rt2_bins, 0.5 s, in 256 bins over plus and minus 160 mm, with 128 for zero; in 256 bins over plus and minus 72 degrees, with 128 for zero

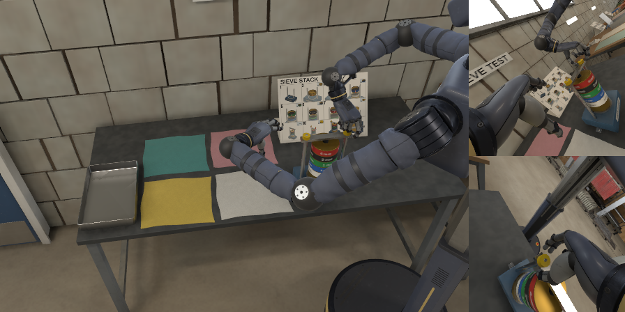R 401 -72 288, 0 0 -100, -99 15 0, 46, tips 15 16 124, 24 78 125, 6 78 125, -10 40 66, -21 39 60. L 553 206 328, 2 -57 -82, -3 82 -58, 96, tips 15 12 123, 21 -106 124, 4 -106 125, -13 -107 122, -28 -104 102. Base. Camera -143 1088 1324, 51 -51 -69, -73 -69 -3

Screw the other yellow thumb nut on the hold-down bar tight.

0 127 128 128 128 128 128 171 128 133 128 128 121 128 128 121 128 128 128 128 128 128 128 128 128 128 128 128 128 0 128 128 128 128 128 128 128 128 128 128 128 128 128 128 128 128 128 128
